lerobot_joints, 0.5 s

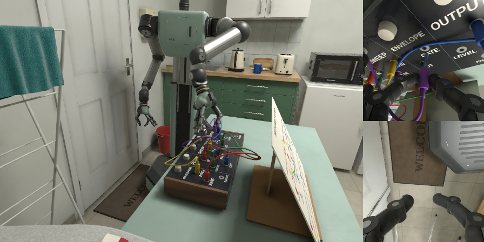R joints -56 1 7 106 -8 -43 -87, 87 -275 630, 12 -5 -99, 1 100 -5, 25, tips 0 -22 145, 23 102 129, 0 20 147, -23 102 129. L joints 88 24 -112 70 -69 -31 89, 708 300 924, 43 39 -82, -66 75 2, 8, tips 0 14 144, 23 -78 145, 0 -12 147, -23 -78 146. Torso joints 808. Base. Camera 1573 343 1281, -91 -19 -36, -21 98 1
{"right_j1.pos": -55.8, "right_j2.pos": 1.3, "right_j3.pos": 7.4, "right_j4.pos": 106.4, "right_j5.pos": -7.7, "right_j6.pos": -43.4, "right_j7.pos": -86.5, "right_grip.pos": 20, "right_thumb_x.pos": 0.0, "right_thumb_y.pos": -22.3, "right_thumb_z.pos": 145.1, "right_index_x.pos": 23.0, "right_index_y.pos": 102.3, "right_index_z.pos": 129.4, "right_middle_x.pos": 0.0, "right_middle_y.pos": 20.2, "right_middle_z.pos": 146.7, "right_ring_x.pos": -23.0, "right_ring_y.pos": 102.3, "right_ring_z.pos": 129.3, "left_j1.pos": 87.6, "left_j2.pos": 23.5, "left_j3.pos": -111.7, "left_j4.pos": 70.4, "left_j5.pos": -69.1, "left_j6.pos": -30.7, "left_j7.pos": 89.2, "left_grip.pos": 6, "left_thumb_x.pos": 0.0, "left_thumb_y.pos": 14.3, "left_thumb_z.pos": 144.5, "left_index_x.pos": 23.0, "left_index_y.pos": -78.0, "left_index_z.pos": 145.3, "left_middle_x.pos": 0.0, "left_middle_y.pos": -11.6, "left_middle_z.pos": 147.0, "left_ring_x.pos": -23.0, "left_ring_y.pos": -77.8, "left_ring_z.pos": 145.5, "t1.pos": 807.5, "forward.pos": 0.0, "left.pos": 0.0, "turn_left.pos": 0.0}

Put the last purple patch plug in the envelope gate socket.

{"right_j1.pos": -55.8, "right_j2.pos": 1.4, "right_j3.pos": 7.5, "right_j4.pos": 106.4, "right_j5.pos": -7.8, "right_j6.pos": -43.4, "right_j7.pos": -86.4, "right_grip.pos": 20, "right_thumb_x.pos": 0.0, "right_thumb_y.pos": -22.2, "right_thumb_z.pos": 145.2, "right_index_x.pos": 23.0, "right_index_y.pos": 102.3, "right_index_z.pos": 129.4, "right_middle_x.pos": 0.0, "right_middle_y.pos": 20.9, "right_middle_z.pos": 147.0, "right_ring_x.pos": -23.0, "right_ring_y.pos": 102.3, "right_ring_z.pos": 129.4, "left_j1.pos": 86.9, "left_j2.pos": 25.6, "left_j3.pos": -110.7, "left_j4.pos": 69.4, "left_j5.pos": -65.2, "left_j6.pos": -27.8, "left_j7.pos": 86.0, "left_grip.pos": 0, "left_thumb_x.pos": 0.0, "left_thumb_y.pos": 2.6, "left_thumb_z.pos": 139.7, "left_index_x.pos": 23.0, "left_index_y.pos": -78.4, "left_index_z.pos": 145.1, "left_middle_x.pos": 0.0, "left_middle_y.pos": 7.4, "left_middle_z.pos": 138.6, "left_ring_x.pos": -23.0, "left_ring_y.pos": -78.5, "left_ring_z.pos": 144.9, "t1.pos": 807.5, "forward.pos": -0.1, "left.pos": 0.0, "turn_left.pos": 0.0}
